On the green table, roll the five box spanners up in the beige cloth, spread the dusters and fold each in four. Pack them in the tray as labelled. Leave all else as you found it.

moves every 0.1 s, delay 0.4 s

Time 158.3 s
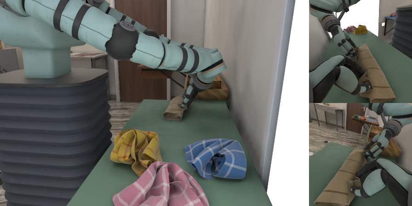C517 R525562455451587508533511594023t513522604i518558605m503558605e477503399 L530562488445583509504492600024t513479604i518443605m504442605e491506529

Rt499497501i500501501 L497497499
Rt499495502i500502501m500501501
Ri500502501 L498498500
Rt500497501i500502501
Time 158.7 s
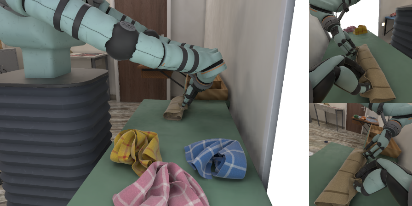C517 R525562455451587508533511594008t514532602i518552604m503554604e477503399 L530562488445583509504492600024t513479604i518443605m504442605e491506529

Rt500498501
Rt500498501m500499500
hold
hold
R502497498499501495500 L503497499500498495500
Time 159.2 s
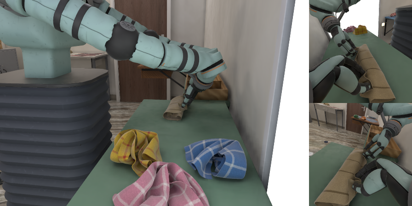C517 R525562455451587508533511594016t513526604i518554605m503554605e477503399 L530562488445583509504492600024t513479604i518443605m504442605e491507530

R507495497498502491500 L507496499500496490500
R508494497498502489500 L508495500500496488500
R507495496497503489500t500495500i500503500m500504500 L508495500500496488500t500502500i500498500m500498500
R504493493497505491500 L505493499501494490500
R500490490497506492500 L501490498502491492500t500503500i500497500m500497500
R498489489497506493500 L499488499502490492500
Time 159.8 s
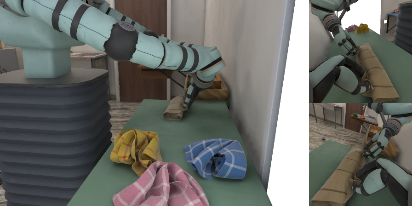C517 R528561454461592506537509593016t513526604i518554605m503554605e477503394 L534561488455589507499491600024t513479604i518443605m504442605e489508535

R498490489498506493500 L498488499502490492500t500503500i500497500m500498500
R499489489498506493500 L499488499502490492500m500498500
R498489488497507493500 L499489498502490492500t500502500i500498500m500498500
R494490484497508493500 L495490496501489493500t500503500i500497500m500497500
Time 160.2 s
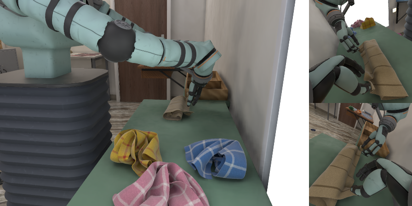C517 R530559451472596504544509589024t513521604i518557605m503558605e475502384 L536559488466594505487490599029t513481604i518440605m504440605e485509544

R490491479498509493500 L491491494501489493500
R488491477498510493500 L488491493501489492500t500503500i500497500m500497500
R488490477498511493500 L488491492500488492500
R488491477498510494500 L488491492500488493500t500504500i500497500m500497500
